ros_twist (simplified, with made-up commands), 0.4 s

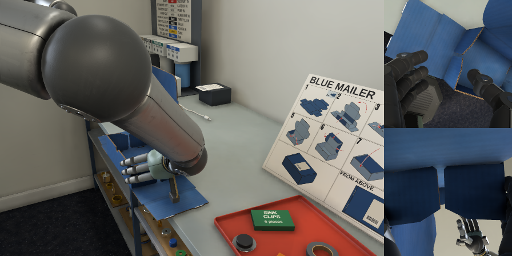R 503 -85 850, -1 86 -51, -100 -1 0, 126, tips 0 -89 137, 23 76 145, 0 79 144, -23 78 144. L 457 185 929, 40 -17 -90, 39 -86 33, 53, tips 0 36 145, 23 -35 147, 0 -35 147, -23 -35 147. Base. Camera 254 -783 1265, 43 82 -39, 89 -46 0

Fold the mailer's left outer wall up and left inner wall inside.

right_twist: {linear: {x: -0.001, y: 0.001, z: 0.000}, angular: {x: 0.00, y: 0.00, z: 0.00}}
right_gripper: {position: 0.126}
right_thumb: {thumb_x: 0.000, thumb_y: -0.003, thumb_z: -0.001}
right_index: {index_x: 0.000, index_y: 0.004, index_z: -0.002}
right_middle: {middle_x: 0.000, middle_y: 0.002, middle_z: -0.002}
right_ring: {ring_x: 0.000, ring_y: 0.007, ring_z: -0.003}
left_twist: {linear: {x: -0.096, y: 0.193, z: -0.089}, angular: {x: -0.45, y: -0.16, z: 0.08}}
left_gripper: {position: 0.053}
left_thumb: {thumb_x: 0.000, thumb_y: 0.000, thumb_z: 0.000}
left_index: {index_x: 0.000, index_y: 0.000, index_z: 0.000}
left_middle: {middle_x: 0.000, middle_y: 0.000, middle_z: 0.000}
left_ring: {ring_x: 0.000, ring_y: 0.000, ring_z: 0.000}
cmd_vel: {linear: {x: 0.000, y: 0.000}, angular: {z: 0.000}}
